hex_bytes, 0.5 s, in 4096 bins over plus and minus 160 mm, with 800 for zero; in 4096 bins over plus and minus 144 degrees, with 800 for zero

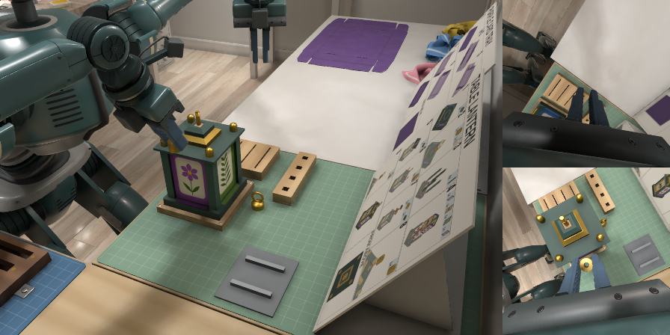R -140 374 623, 30 90 32, 77 -3 -64, 21. L 9 361 951, 0 100 0, 100 0 2, 11. Base. Camera 563, -2 57 82, 100 3 0

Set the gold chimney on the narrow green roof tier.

C0070C7B77BC8157DFDD1800800800800800800E60800800800
